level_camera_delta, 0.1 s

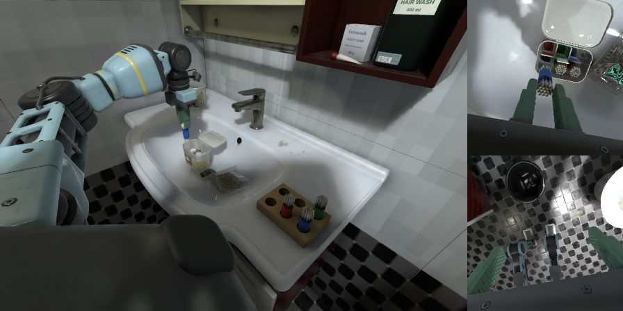R 297 253 -77, 0 100 0, 51 0 -86, 110. L -168 328 640, -1 100 3, 70 3 -71, 22. Base. Head 59 36. Camera 1211, 0 59 81, 100 0 0

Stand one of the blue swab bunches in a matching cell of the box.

L501505500500500501498 B500500500 E499500
